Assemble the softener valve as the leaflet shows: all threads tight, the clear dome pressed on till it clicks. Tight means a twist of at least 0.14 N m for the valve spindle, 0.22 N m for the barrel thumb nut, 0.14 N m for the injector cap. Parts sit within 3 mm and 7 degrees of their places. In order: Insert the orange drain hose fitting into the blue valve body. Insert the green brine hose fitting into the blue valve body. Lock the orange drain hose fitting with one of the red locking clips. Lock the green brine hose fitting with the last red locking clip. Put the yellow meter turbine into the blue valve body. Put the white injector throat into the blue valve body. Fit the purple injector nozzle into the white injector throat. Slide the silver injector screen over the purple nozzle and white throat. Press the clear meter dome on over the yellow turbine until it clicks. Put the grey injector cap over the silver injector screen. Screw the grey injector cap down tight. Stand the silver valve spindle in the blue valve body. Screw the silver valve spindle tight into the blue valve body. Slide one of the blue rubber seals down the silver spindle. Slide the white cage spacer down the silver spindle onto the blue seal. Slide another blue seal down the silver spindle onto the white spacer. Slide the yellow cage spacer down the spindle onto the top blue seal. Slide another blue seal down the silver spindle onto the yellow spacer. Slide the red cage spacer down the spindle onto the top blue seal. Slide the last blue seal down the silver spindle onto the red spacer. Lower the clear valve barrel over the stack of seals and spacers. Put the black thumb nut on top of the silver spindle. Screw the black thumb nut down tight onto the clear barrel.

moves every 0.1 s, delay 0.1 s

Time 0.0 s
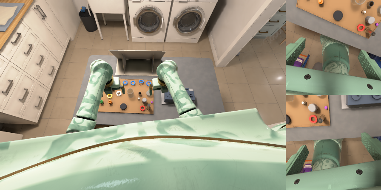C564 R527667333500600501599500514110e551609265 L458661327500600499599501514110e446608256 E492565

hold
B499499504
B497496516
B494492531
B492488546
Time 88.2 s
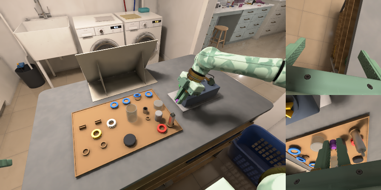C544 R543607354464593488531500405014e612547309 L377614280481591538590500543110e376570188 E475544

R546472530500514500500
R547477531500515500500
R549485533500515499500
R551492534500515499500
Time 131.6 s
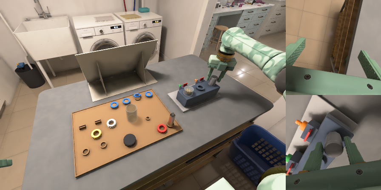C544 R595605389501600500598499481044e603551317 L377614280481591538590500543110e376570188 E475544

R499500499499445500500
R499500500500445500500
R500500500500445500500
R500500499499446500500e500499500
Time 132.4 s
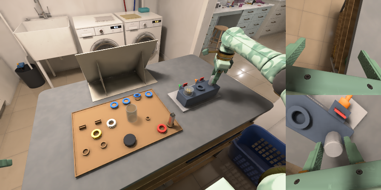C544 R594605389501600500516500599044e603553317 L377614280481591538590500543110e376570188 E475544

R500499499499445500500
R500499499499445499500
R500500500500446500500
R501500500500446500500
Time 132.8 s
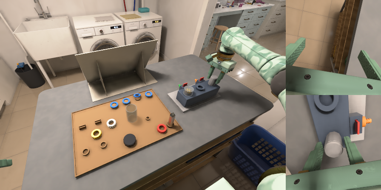C544 R594605389501600500440501580044e602554317 L377614280481591538590500543110e376570188 E475544

R501499499500445500500
R501499499499445500500
R501500499499453500484
R500500500500490500500
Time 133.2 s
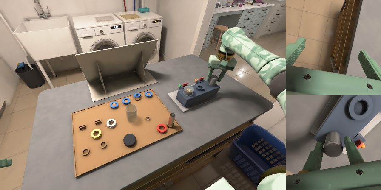C544 R595605389501600500401501513044e602555317 L377614280481591538590500543110e376570188 E475544

R499500500501530500500
R500500500501551500500
R500499500501555500500e502494500
R500499500501555500492
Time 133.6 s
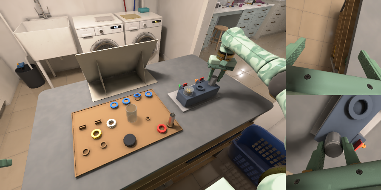C544 R595605389501600500406501534035e602555317 L376614280481591538590500543110e376570188 E475544

R500499500501555500500
R500499500501555499500
R500499500501555499500
R501499500501555499500
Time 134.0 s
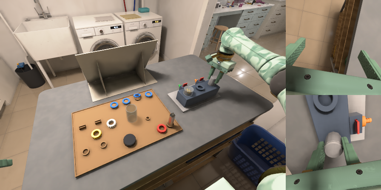C544 R594606389501600500459501591035e602554317 L376615281481591538590500543110e376570188 E475544

R501499500501555499500
R501499500501555499500
R501499500502555499500
R501499500502555499500
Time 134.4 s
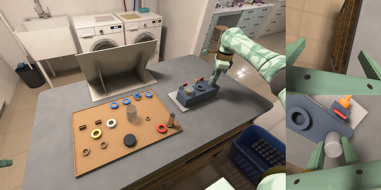C544 R594606389501600499537500593035e602553317 L376614281481591538590500543110e376570188 E475544

R501499500501555499500
R501499499501555499500
R501499499501555499500e503494499
R501499499501555499500
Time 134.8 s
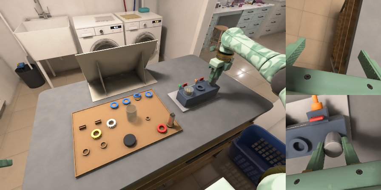C544 R594606389501600499593500538035e602552317 L376614280481591538590500543110e376570188 E475544

R501499499501555499500
R501499499501555499500
R500499499501555499500
R500499499501554499500
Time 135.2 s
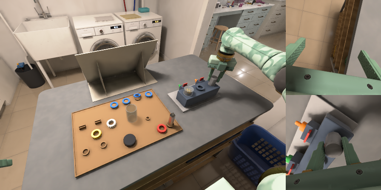C544 R595606389500600500591500459035e602550317 L376614280481591538590500543110e376570188 E475544

R500499499501554499500
R500499499501555499500
R500499499501555499500
R500499499501555499500
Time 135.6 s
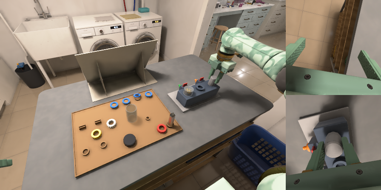C544 R595606389501600500535500406035e603550317 L376614280481591538590500543110e376570188 E475544

R500499499501551499500
R500499500501533499500
hold
hold
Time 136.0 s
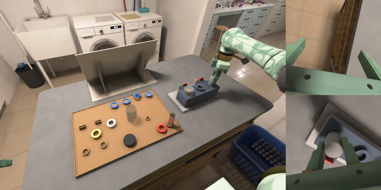C544 R595606389501600500469500405035e603549317 L376614280481591538590500543110e376570188 E475544

hold
hold
R500499500500478499515
R500499500500456499509
R500499500500445499500e501499499
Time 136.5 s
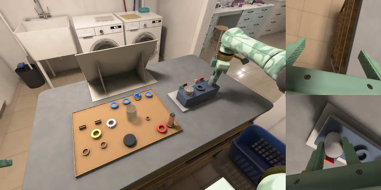C544 R595606389501600500478500403049e603549317 L376614280481591538590500543110e376570188 E475544

R501499500500445500500
R501499500500445500500
R500500500499445500500
R499500500499445500500
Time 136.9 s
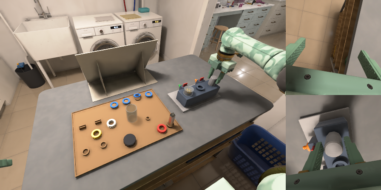C544 R595605389501600501554500416044e603550317 L377614280481591538590500543110e376570188 E475544

R499500500499445500500
R500500499500445500500
R500499499500445500500
R500499499499446499500
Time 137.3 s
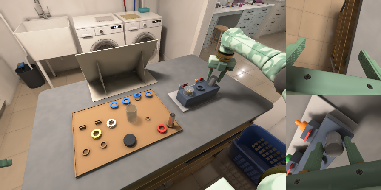C544 R594606389501600500598499481044e603551317 L377614280481591538590500543110e376570188 E475544

R500500500499445499500
R500500500499445500500
R500500499499445500500
R500500499500446500500e502498499
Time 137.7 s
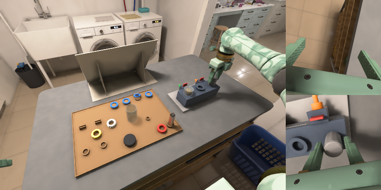C544 R595606389501600500582499557044e602552317 L377614280481591538590500543110e376570188 E475544

R499499499500445500500
R500499500500445500500
R500500499499445500500
R500500499499446500500
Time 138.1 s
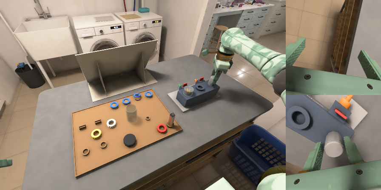C544 R594606389501600500516499599044e603553317 L376614281481591538590500543110e376570188 E475544

R500499499500445500500
R500499499500445500500
R501499500500445500500
R501500500499445500500
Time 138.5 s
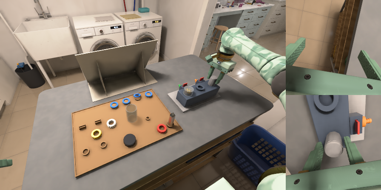C544 R594605389501600500441500581044e602554316 L376614281481591538590500543110e376570188 E475544

R501500500499445500500
R500500499500445500500
R500500499500453500486
R500499500500490500500
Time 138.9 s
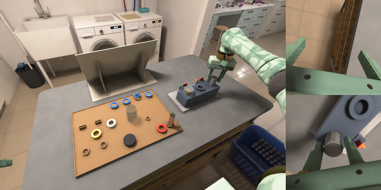C544 R595606389501600500401501513044e602555317 L376614280481591538590500543110e376570188 E475544

R500499500501530500500
R500499500501551500500
R500499500501555500500
R500499500501555500500
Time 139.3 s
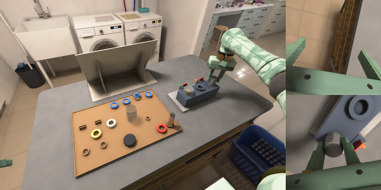C544 R595606389501600500406501534035e602555316 L376614280481591538590500543110e376570188 E475544

R500499500501555500500
R500499500501555500500e502494500
R500499500501555500500
R500499500501555500500
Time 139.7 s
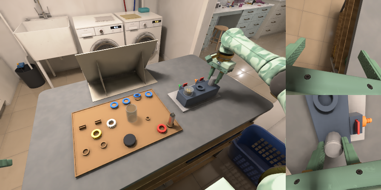C544 R594606389501600500459500591035e602554317 L376614280481591538590500543110e376570188 E475544

R500499500501554500500
R500499500501554500500
R501499500501555500500
R501499500501555500500
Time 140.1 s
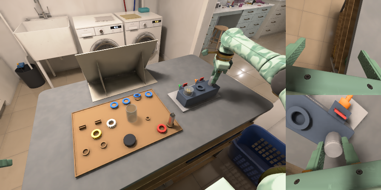C544 R594606389501600500536500593035e602553317 L376614280481591538590500543110e376570188 E475544

R501499500501555499500
R501499500501554499500
R501499499502555499500
R501499499501555499500
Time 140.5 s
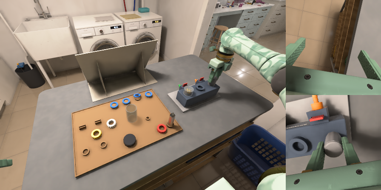C544 R594606389501600499592500539035e602552317 L376614280481591538590500543110e376570188 E475544

R501499499501554499500
R500499499501554500500e502494500
R500499499501553500500
R500499499501544500500
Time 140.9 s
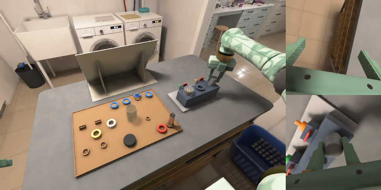C544 R595606389501600500592499462035e603551317 L376614281481591538590500543110e376570188 E475544

R500499499501535500500
R500499499500530500500
R500499499500529500500
R500499499501529500500
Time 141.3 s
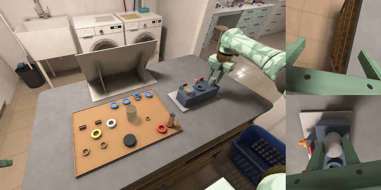C544 R595606389501600500558499419035e603550317 L376615281481591538590500543110e376570188 E475544

R500499499501529500500
R500499499501529500500
R500499500500527500500
R500499500500518500500
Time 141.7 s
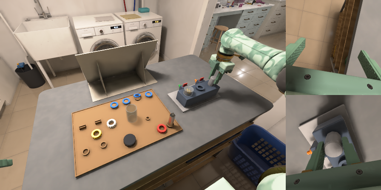C544 R595606389502600500521500402036e603550317 L376615281481591538590500543110e377570188 E475544

R500499500500508500500
hold
hold
R500499500500501500515
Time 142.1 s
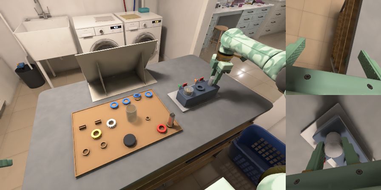C544 R595606389502600500506500400035e603550317 L376615281481591538590500543110e376570188 E475544

hold
hold
R500499499
hold
hold
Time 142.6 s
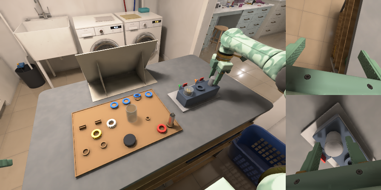C544 R595606389502600500505500400050e603549317 L376615281481591538590500543110e376570188 E475544

R500498500
R500489500
R500477499
R498462497500498501500
R493454494500495501500
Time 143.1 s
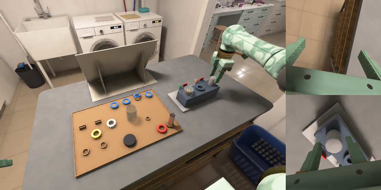C544 R595601389502600500505500400050e603548317 L376615281481591538590500543110e377570188 E475544

R480461483500485500500
R467476471500473500490
R457495462499465500500
R452510458498461500500
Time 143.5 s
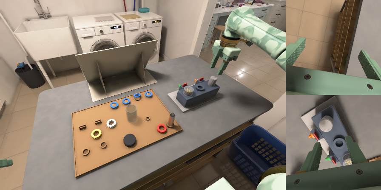C544 R587586382501600502526501403045e608543313 L376615281481591538590500543110e377570188 E475544

R450517456498459500500
R450517455498459501500
R450517455498459501500
R449517455499459501500
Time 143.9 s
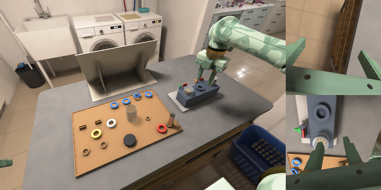C544 R567591365502600501574500433040e613545309 L376615281481591538590500543110e377570188 E475544

R449517455499459501500
R450517456498459501500e487508512
R453516458498462501500
R458514463499466501500
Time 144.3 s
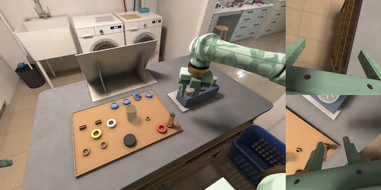C544 R547598346501600501599499485040e610548311 L376614281481591538590500543110e376570188 E475544

R469511471499474500500
R480507481499483500500
R490503491499492501500
hold
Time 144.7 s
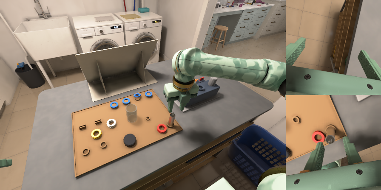C544 R534603334501600501597499524040e603552316 L377614280481591538590500543110e376570188 E475544

hold
hold
R500507499
R499515499
